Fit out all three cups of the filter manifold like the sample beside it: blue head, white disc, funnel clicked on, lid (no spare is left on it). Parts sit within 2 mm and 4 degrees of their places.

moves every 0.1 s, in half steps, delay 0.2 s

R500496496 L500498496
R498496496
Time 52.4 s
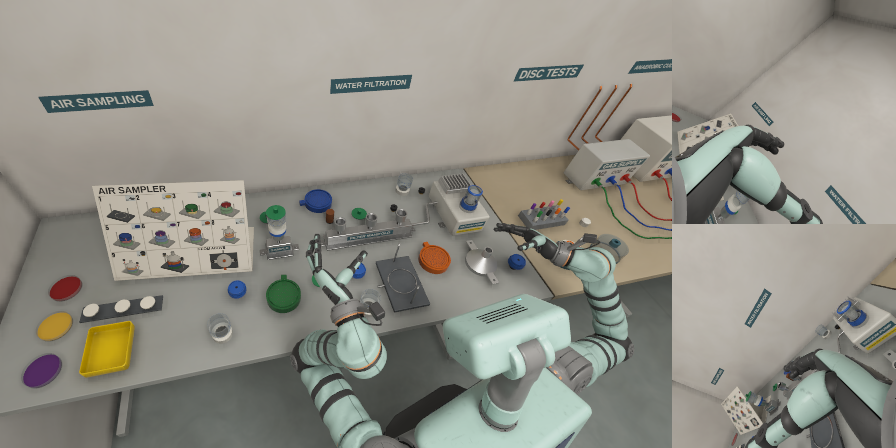C549 R622672397401488489486530594081t513490603i518589604m503590605e704729350 L510643362529483594596510472081t513510603i518411604m503411605e497720335

R492490494496496506500
R484482489487488515500e495498514 L498496496
R477472487477480525500e493496520
R471462483466474534500e489494527
R467450480454466542500e486492533
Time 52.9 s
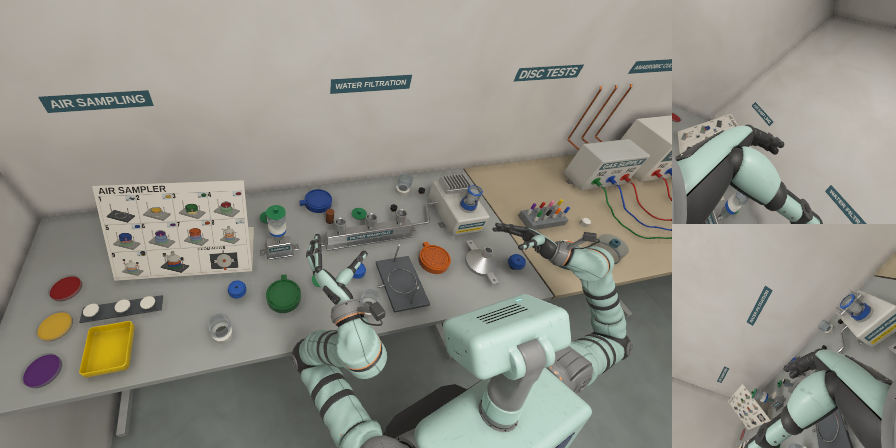C549 R620670396404479484477535591081t513490603i518589604m503590605e703729353 L510643362529483594596510472081t513510603i518411604m503411605e497720335

R467442482442460545500e482490541
R469434486430454549500e480486545
R472430495417448552500e476484549
R473428511403442551500e476480551
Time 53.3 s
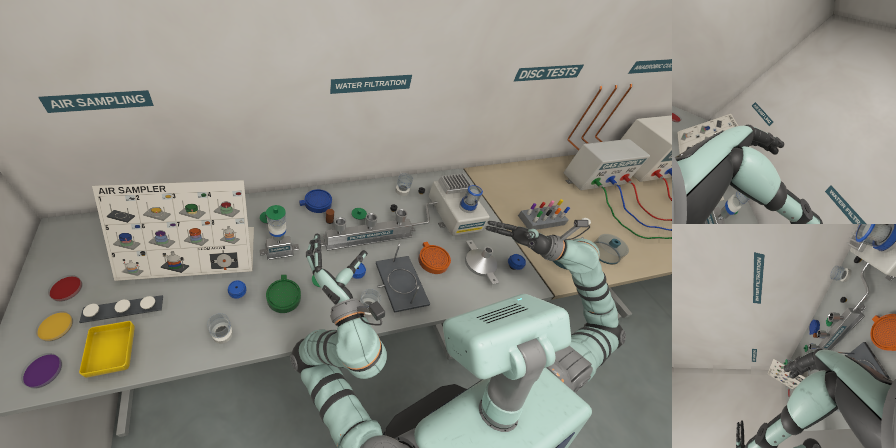C549 R613657392423441476441553561081t513490603i518589604m503590605e700726362 L510643362529483594596510472081t513510603i518411604m503411605e497720335

R475430527390438547500e474472551
R472440543378434542500e472468551
R465454560370432540500e472464549
R456472576362434535500e472460545
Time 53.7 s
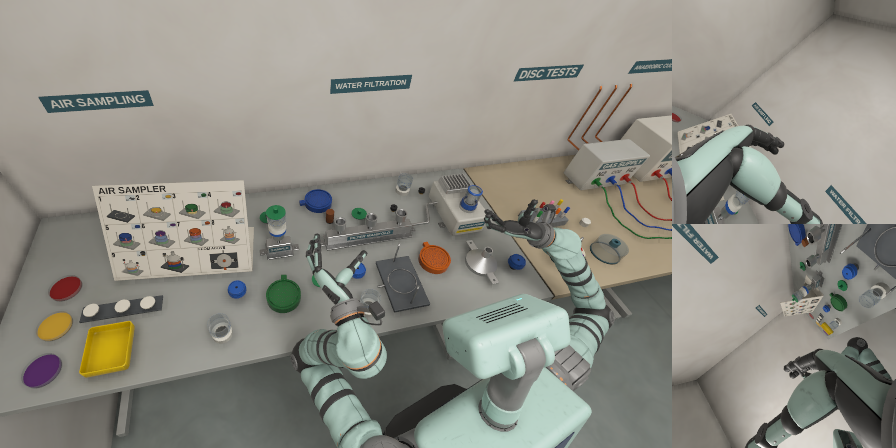C549 R609641398457410510410541484081t513490603i518589604m503590605e694720373 L510643362529483594596510472081t513510603i518411604m503411605e497720335

R448492584354438531500
R442514585352444529500
R440536583351450527500
R444554577351460525500e483442523
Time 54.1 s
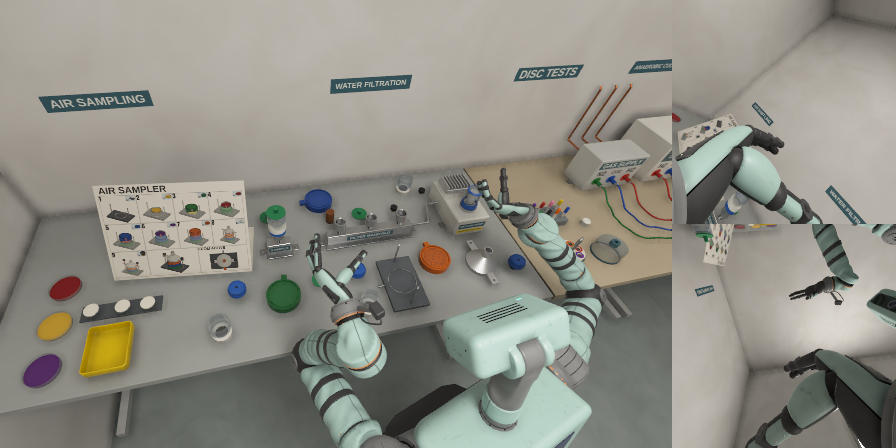C549 R598639418456448573432466435081t513490603i518589604m503590605e688710382 L510643362529483594596510472081t513510603i518411604m503411605e497720335

R453570566353474525500e485442517
R463578552359488523500e487448513
R476580539367498522500e492448508
R489580527377508518500e494450504
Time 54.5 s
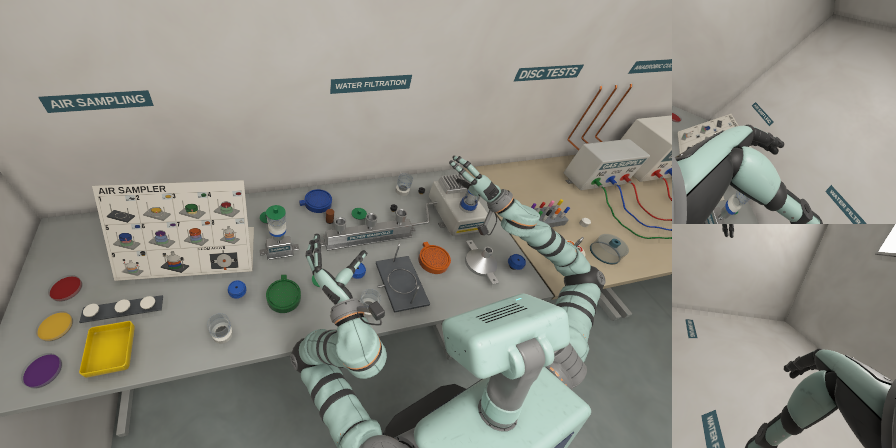C549 R586655435437528573458409498081t513490603i518589604m503590605e684699387 L510643362529483594596510472081t513510603i518411604m503411605e497720335

R501574516389516517500e494458502
R510568506399522513500e494464502
R514558499413524510500e494470502
R518546493426526508500e496478502
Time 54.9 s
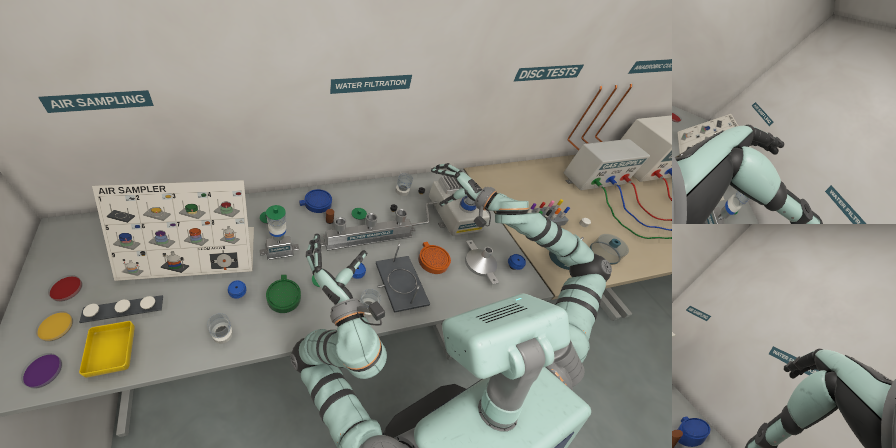C549 R584674440433567531474439575081t513490603i518589604m503590605e684689386 L510643362529483594596510472081t513510603i518411604m503411605e497720335

R518536491440524505500e494480498
R517528489454520504500e496484500 Le496504498
R512518491466516502500e494490502
R508510494478510501500
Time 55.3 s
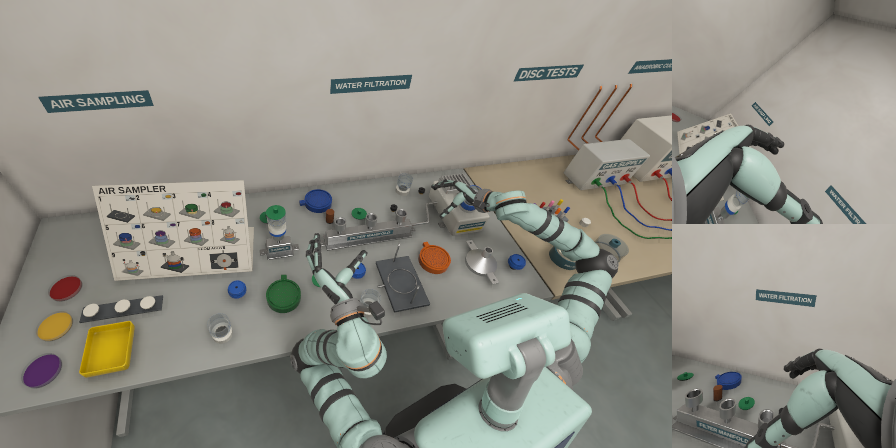C549 R588685438432573506493486599081t513490603i518589604m503590605e684684385 L510643362529483594596510472081t513510603i518411604m503411605e497720335

R504500496490504500500
hold
hold
hold
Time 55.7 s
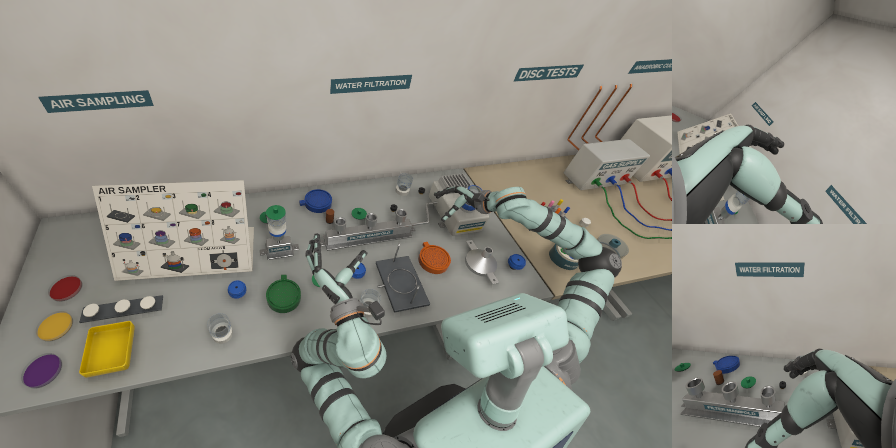C549 R590688438431573500500501600081t513490603i518589604m503590605e684683385 L510643362529483594596510472081t513510603i518411604m503411605e497720336

hold
hold
hold
R498494494
hold
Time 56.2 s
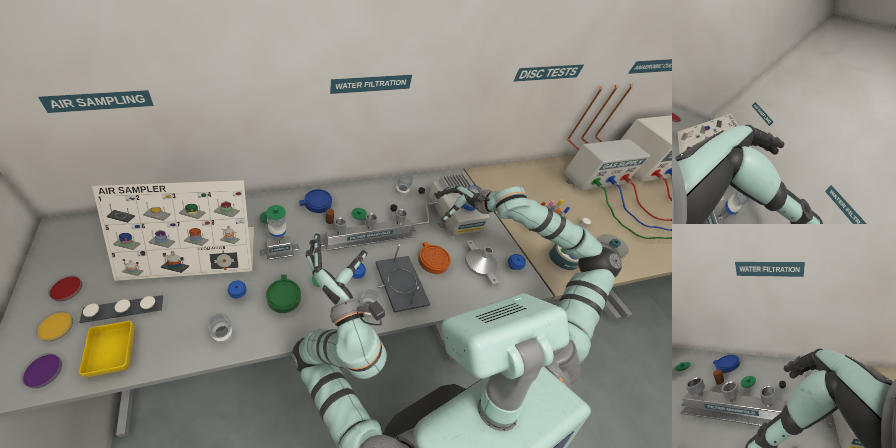C549 R590688438431573500500500600081t513490603i518589604m503590605e684683385 L510643362529483594596510472081t513510603i518411604m503411605e497720336

R498494496
hold
hold
hold
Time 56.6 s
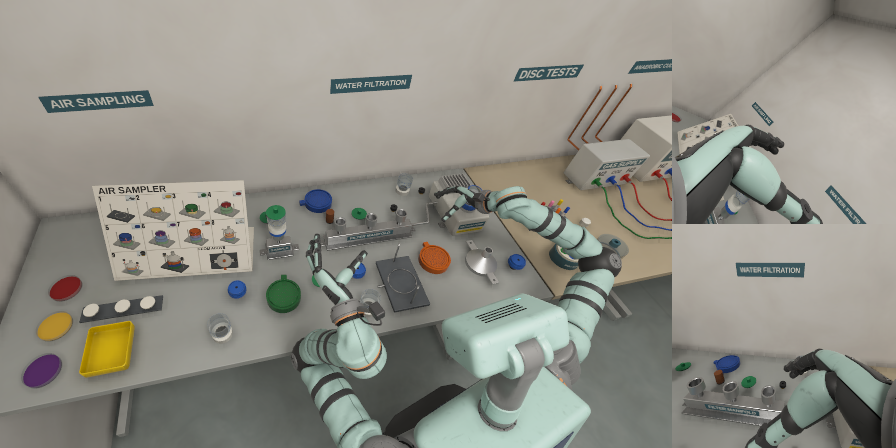C549 R589687437431573500500500600081t513490603i518589604m503590605e684683385 L510643362529483594596510472081t513510603i518411604m503411605e497720336

Re493520512
Re485544519
Re477556527
Re471564529
Re465568528
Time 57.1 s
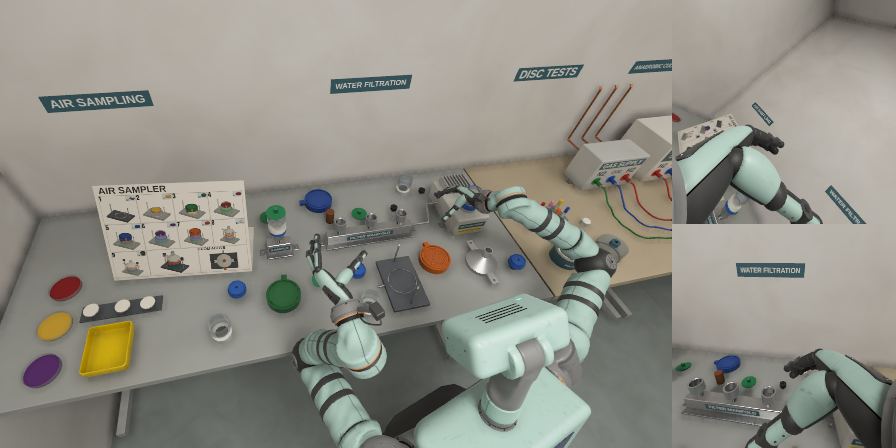C549 R589687437431573500500500600081t513490603i518589604m503590605e681690388 L510643362529483594596510472081t513510603i518411604m503411605e497720336

Re463560524
hold
hold
R500496496
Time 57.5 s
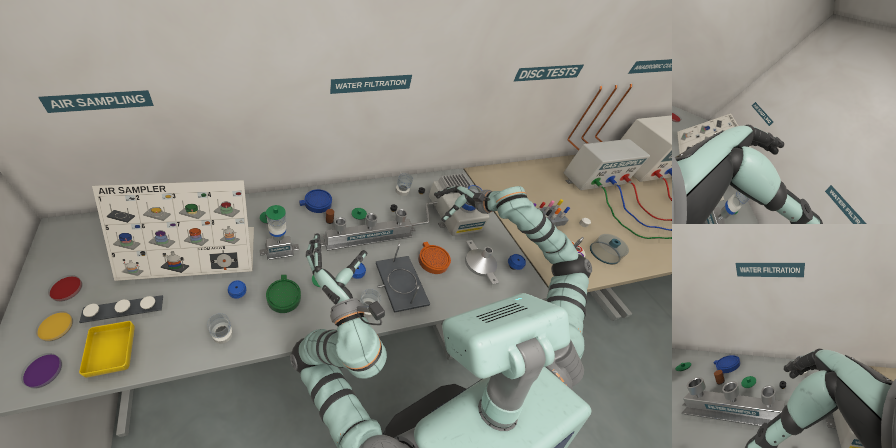C549 R589687437431573499500500600081t513490603i518589604m503590605e676701393 L510643362529483594596510472081t513510603i518411604m503411605e497720335

hold
hold
R524508491500506500500t500505501i500495501m500494500e519510489 L502520508494504504500t500495501i500505501m500506500
R553522487500512500500t500510501i500490501m500489500 L503544522488510507500t500490501i500510501m500511500
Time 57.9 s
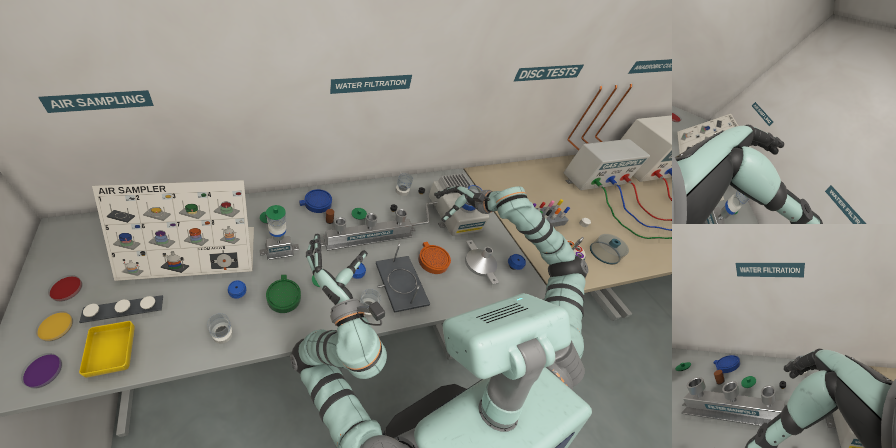C549 R590687437431573500500500600081t513490603i518589604m503590605e676701393 L510643362529483594596510472081t513510603i518411604m503411605e497720335

R573532481500514500500t500506501i500496501m500497500 L506558536484512509500t500494501i500504501m500503500
R585536478500516500500i500499500m500499500e567526441 L510568545479514511500i500501500m500501500
R589540476500518500500t500503500i500497500m500497500e555548443 L510576547475516513500t500497500i500503500m500503500
R589542476500518498500t500505501m500497500e543562444 L508580546475518513500t500495501i500504500m500503500
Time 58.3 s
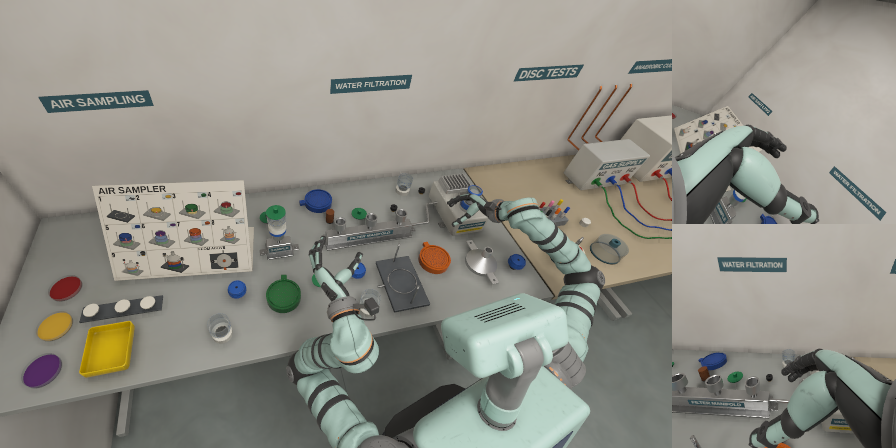C549 R605694434431572507510500599074t513497605i518583606m503584605e689705382 L512657370538497592592513463074t513503605i518417606m503417605e494731328

R591542478500518498500t500502500i500499500m500498500 L506582546477518513500t500499500i500501500m500501500
R591542478500518498500t500501500i500501500m500499500 L504582542477516513500t500499500i500499500m500501500
R591542478498518498500t500506500i500497500m500498500 L506582540475516513500t500494500i500503500m500502500
R593542478498520500500t500501500i500499500m500499500 L508582540475516513500t500501500i500500499m500501500
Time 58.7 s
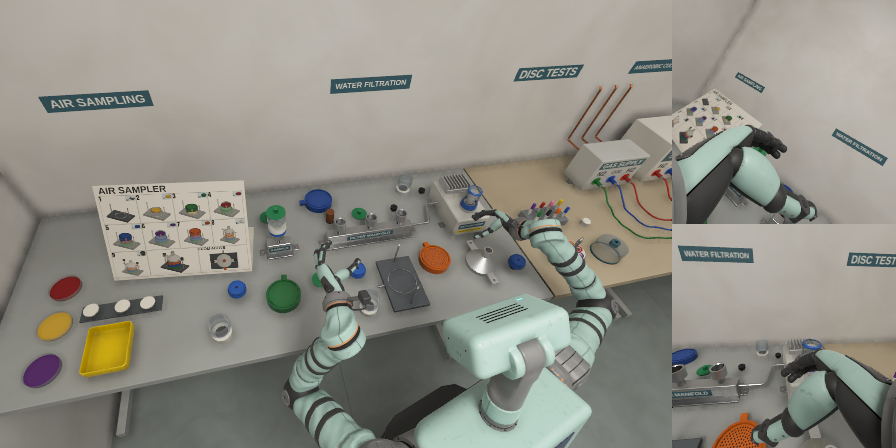C549 R625704430433572517524499597068t513500605i518580606m503581605e698720368 L514676381549518585585514449069t513500605i518420606m503419605e492742318

R591542478500520500500t500506500i500496500m500497500e507568434 L506582540477516513500t500495500i500504500m500502500
R591542478500518498500t500497500i500501500m500499500e501566434 L504582540477516513500t500503500i500499500m500501500
R591542478498518498500e499558432 L504584538475516513500
R589542478498518498500e493554434 L506584538475516513500
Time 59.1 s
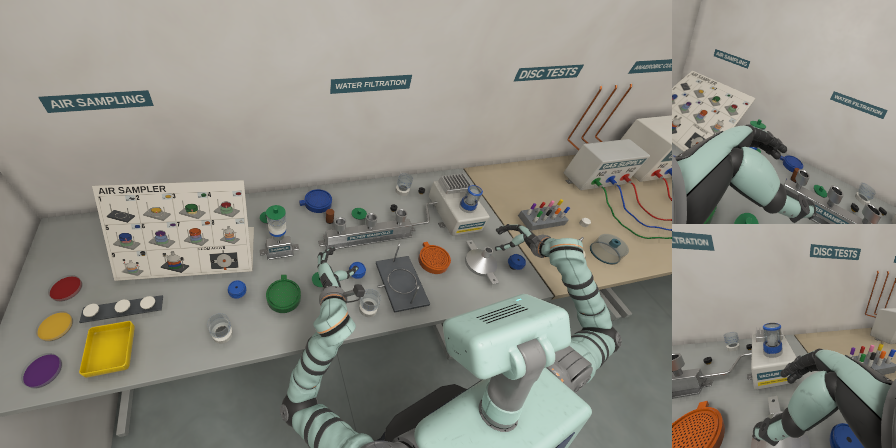C549 R646714426436572526538500593061t513504605i518577606m504578605e700735353 L516696391556538574576512436063t513497605i518423605m503421605e491748312

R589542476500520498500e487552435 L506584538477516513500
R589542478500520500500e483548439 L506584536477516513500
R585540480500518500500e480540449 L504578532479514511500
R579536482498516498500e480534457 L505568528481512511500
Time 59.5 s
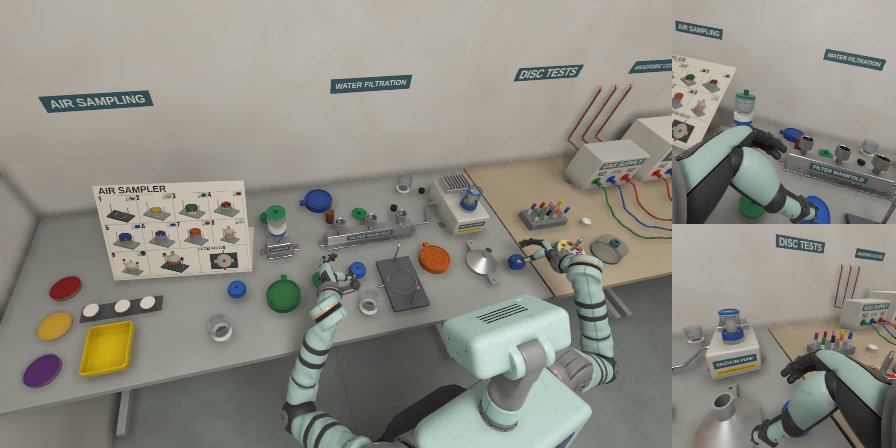C549 R666724422440572535551500586066t513500605i518579606m504578605e698746338 L518717399560556558566506425067t513500605i518421606m504421605e491750309

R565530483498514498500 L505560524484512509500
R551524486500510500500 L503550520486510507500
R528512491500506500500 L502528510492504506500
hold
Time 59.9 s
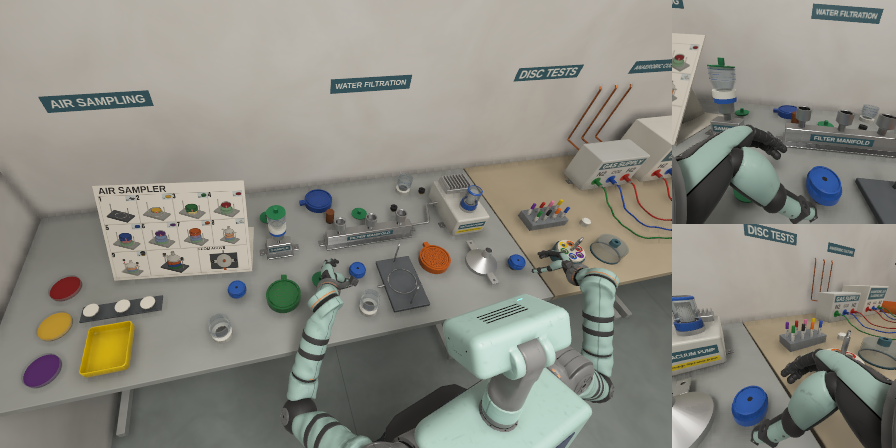C549 R681731419444572541559500581066t513500605i518579606m504578605e694752329 L519731405560567544559500419067t513500605i518421606m504421605e492749310

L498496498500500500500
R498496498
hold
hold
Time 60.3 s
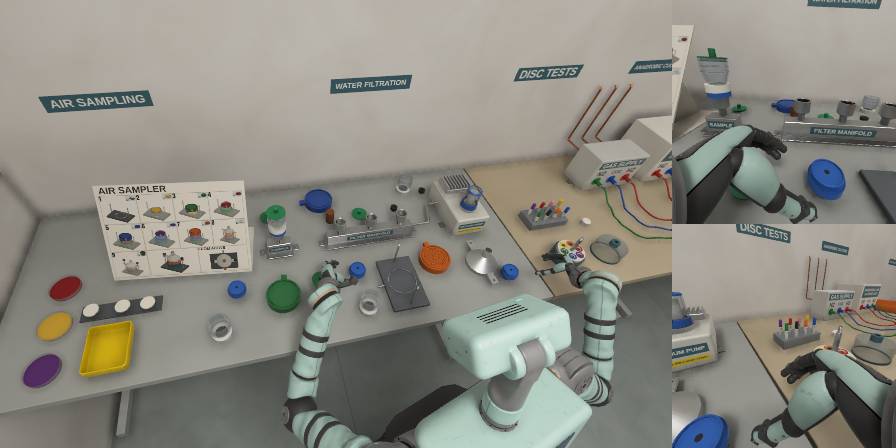C549 R682732419445573541560500580066t513500605i518579606m504578605e694753329 L519733405560568543558500419067t513500605i518421606m504421605e492749310

R490496492500486500500
R479496487502472500500
R477496485502468500500
R477496485500468500500e506494504
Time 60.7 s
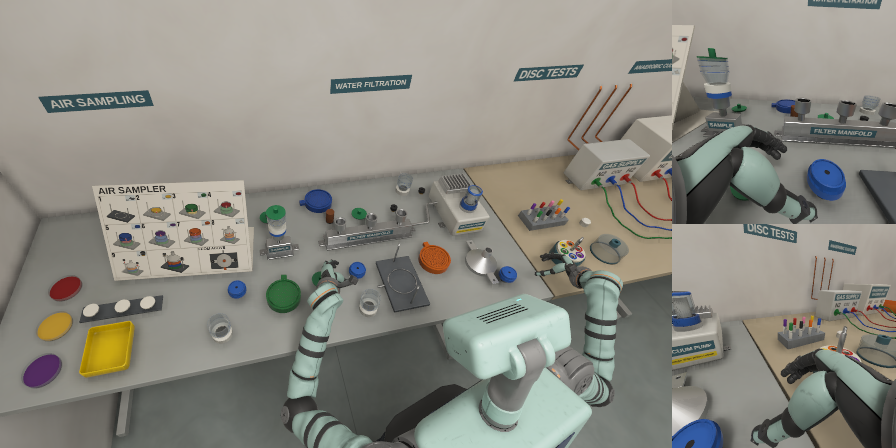C549 R680732418441573535551500586066t513500605i518579606m504578605e694752328 L519733406560568543559500419067t513500605i518421606m503421605e492749310

R477494485500468500500e506494508
R477494487500470500500e508492506
R479496487500474500500e506492506
R484496489500478500500
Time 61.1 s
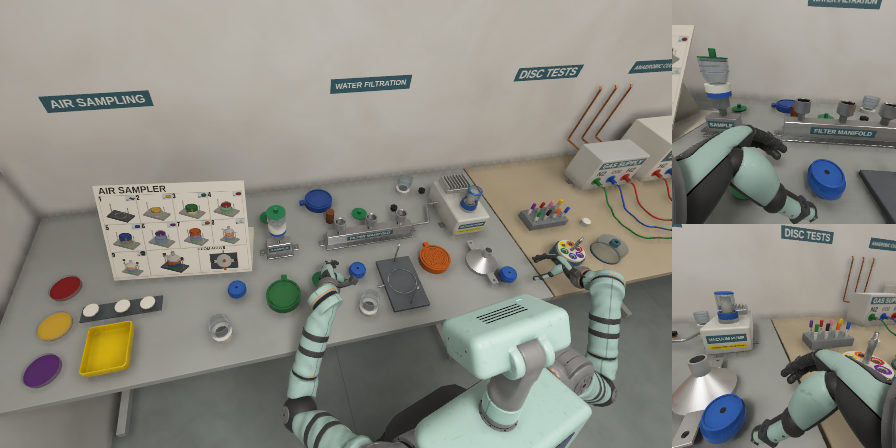C549 R674731414434573520529500596066t513500605i518579606m504578605e696751329 L519733406560568543559500419067t513500605i518421606m504421605e492749310

R490496494500488500500 L500498496
R496496496500496500500
hold
hold
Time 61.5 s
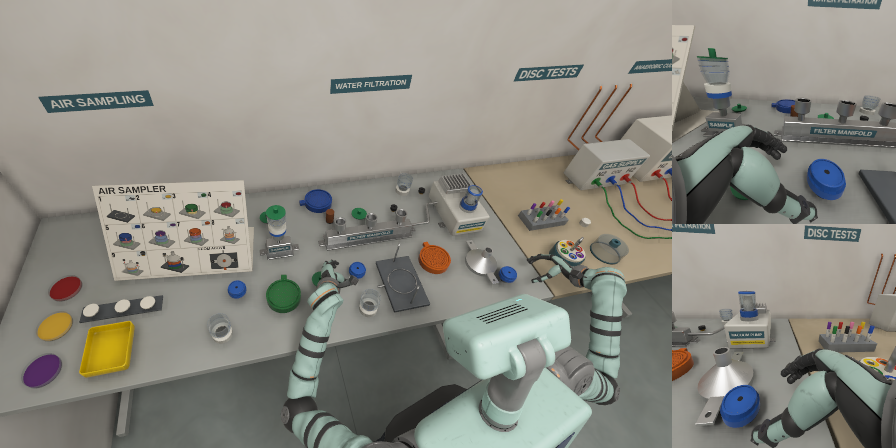C549 R672731413433573513519500598066t513500605i518579606m504578605e697750329 L519733405560568543559500419067t513500605i518421606m504421605e492749310

R482510501 L514508511
R464524504 L529518523
R458528506 L535524528
R458528506 L535524526
R462524504e471526511 L533520520
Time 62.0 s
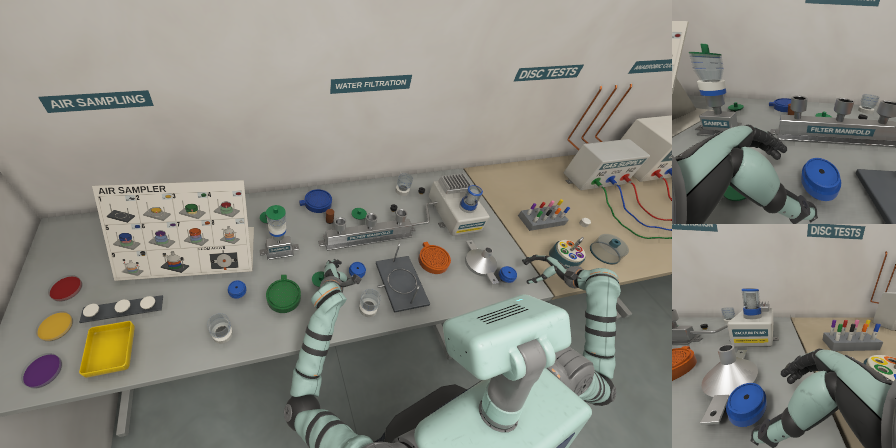C549 R667735414433573513519500598066t513500605i518579606m504578605e693753330 L523736409560568543558500419067t513500605i518421606m504421605e496750313

R468518502i500499500m500497500e473522511 L525516515i500502500m500503500
R476512501t500503500i500497500m500495500e482514507 L517512511t500497500i500504500m500505500
R484506499e488508505 L512504507i500504500m500505500
Ri500497500m500495500 L508500502i500504500m500505500
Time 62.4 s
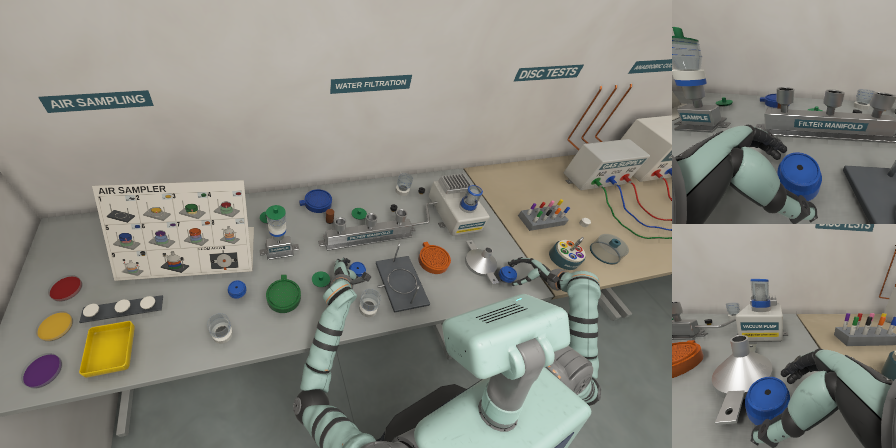C549 R659741416433573513519500598065t513500605i518578606m504577605e688758331 L530741414560568543559500419066t513500605i518422606m504423605e500752315

R498498498t500502500i500497500m500495500 L502498498t500498500i500504500m500505500
Rt500502500i500496500m500495500 Lt500498500i500504500m500505500
Rm500495500 Li500504500m500505500
Rt500502500i500496500m500495500 Lt500498500i500504500m500505500
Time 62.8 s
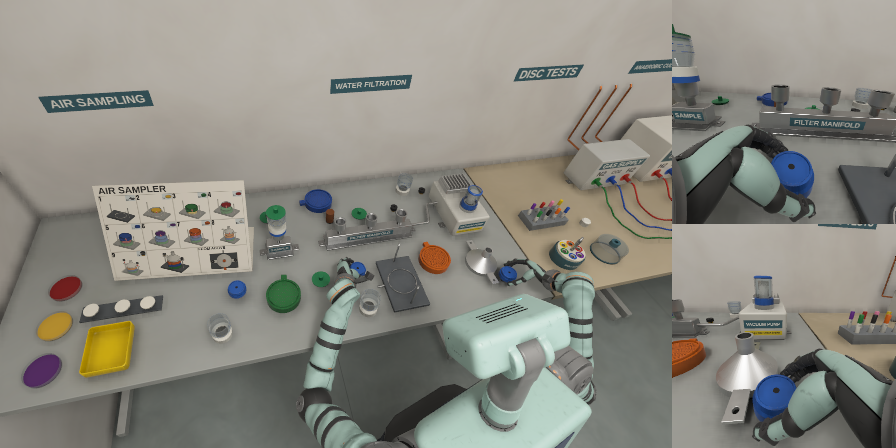C549 R658742416433573513519500598057t513503605i518574606m504571605e687759331 L531742415560568543559500419057t513497605i518427605m504429605e501752316

Rt500498500i500496500m499500500 Lt500503500i500505500m500501500
Ri500496500m500501500 Li500505500
Ri500496500 Li500505500m500499500
Rt500498500i500495500 Li500501500m500501500
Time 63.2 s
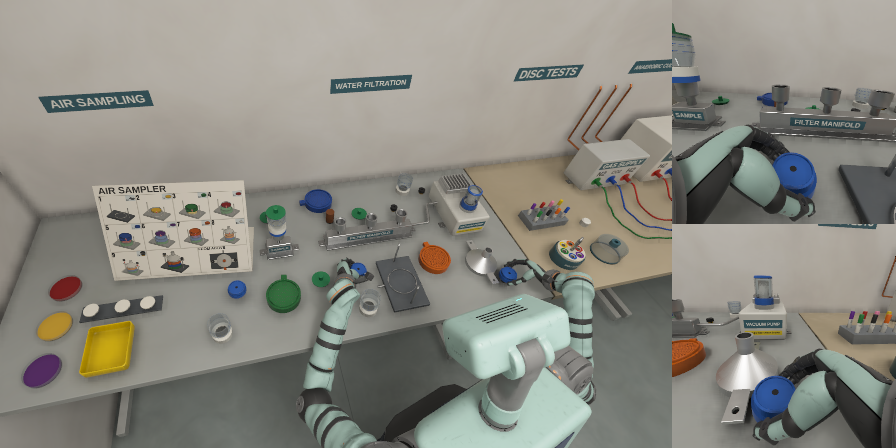C549 R658742416433573513519500598054t513503605i518570606m503568606e687759331 L531742415560568543559500419054t513498605i518432606m504432606e501752316

Ri500495500 Lt500495500i500503499m500503499
Rt500501500i500499500m500499500 L498496496t500489500i500506499m500505499
Rt500509500i500498499m500497499 L498494496t500486500i500508499
Rt500515500i500495499m500495499
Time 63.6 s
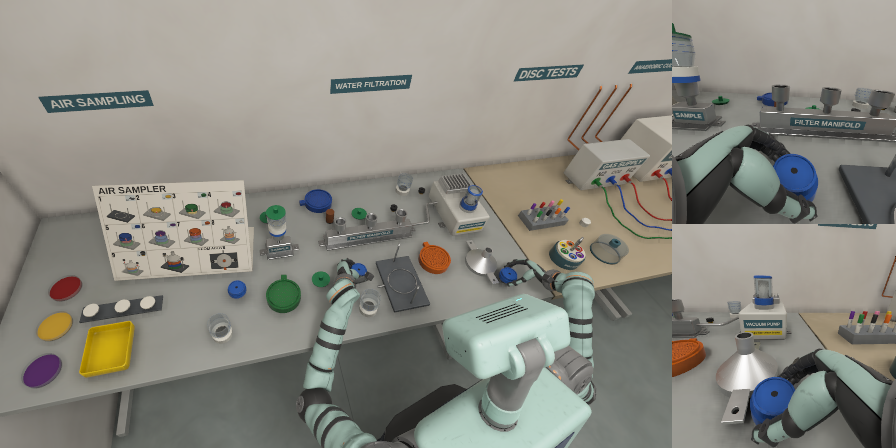C549 R658742416433573513519500598055t513500605i518565606m504569605e687759331 L531742415560568543559500419052t513498605i518434605m504433605e501752315

Ri500493499 Lt501487500i500509499m500505499
Rt501513500i500490499m500495500 L500496496i500510499
hold
R498484498m500495499 L500488496
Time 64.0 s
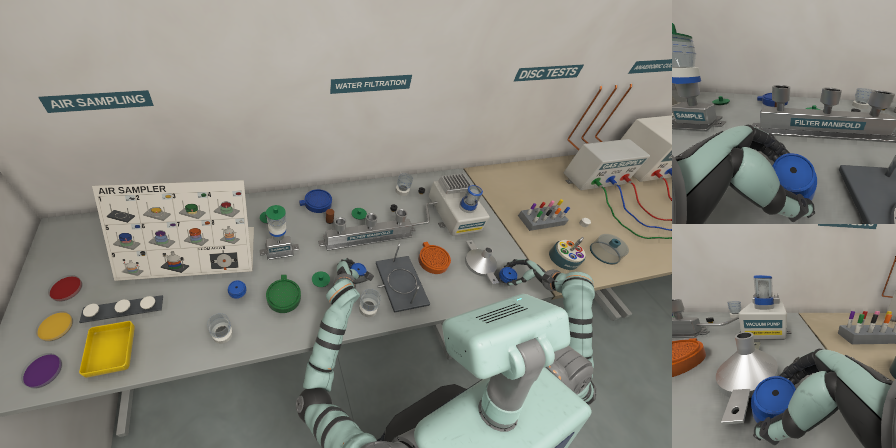C549 R658742416433573513519500598050t512504605i518567605m504567605e687759331 L531741415560568543559500419050t512497605i518435605m504434605e501752315

R498464498 L500468498
R500442496 L498444496500498500500
R500422496e545448530 L498424492500494500500
R500422498500500500500e540446534 L499412486500492500500
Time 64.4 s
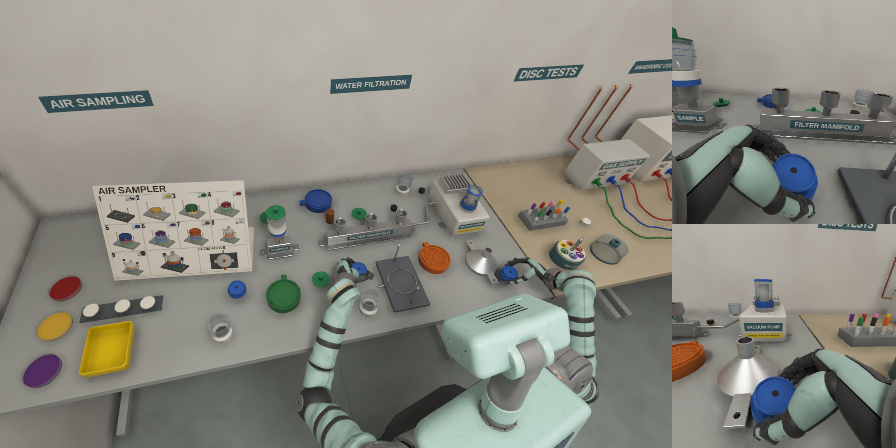C549 R658737416433573513519500598050t513504605i518566605m503566605e692754333 L531737415560568543559500419050t512497605i518435606m504435605e500749318

R498436498e533454528 L499406478500492500500
R498456496e521470517 L497408474500492500500
Re508488508 L497416474500492500500
L497430478500494500500
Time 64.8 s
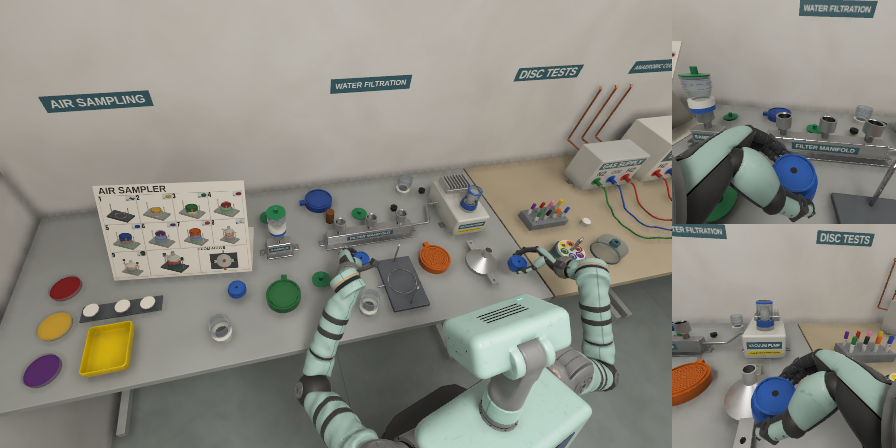C549 R658723416433573513519500598050t513504605i518566605m503566605e700744338 L531718411557568546563500423050t512497605i518435606m504435605e499741325

R500496498 L499446482500496500500t502486500
L499464486
L498482492
hold
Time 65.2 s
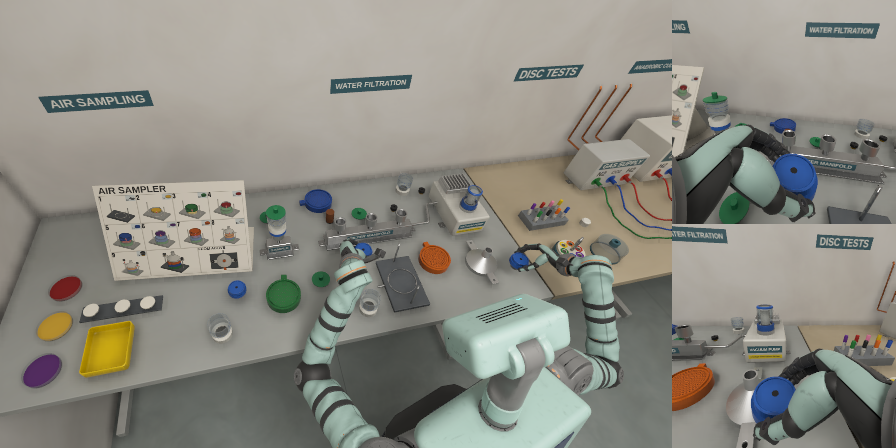C549 R658721416433573513519500598050t513504605i518566605m503566605e700743338 L530705407555568549567500425050t513497605i518435606m504435605e499734330

hold
L500496498
R500484496e531452473 L500484496502500502500e494482494
R500466494e559394449 L500464494e489456485
R502450490502500500500e559370449 L502446490e491438480
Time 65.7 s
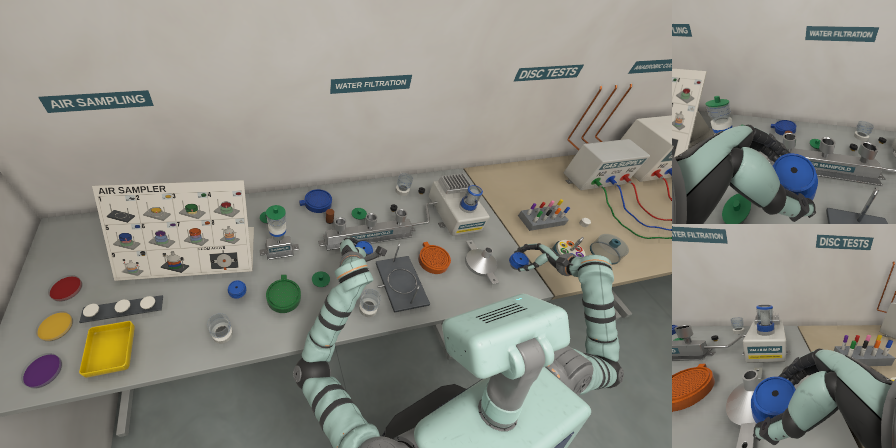C549 R658721416432573513519500598050t513504605i518566605m503566605e703739336 L530703407555568549567500425050t513497605i518435606m504435605e498732329

R502444492e548370462 L500444490e493434480
R500450498e537380476 L498452496e495438482
R498460502e527396485 L496462502e497446482
R496472502e519414489 L496476504e499456478
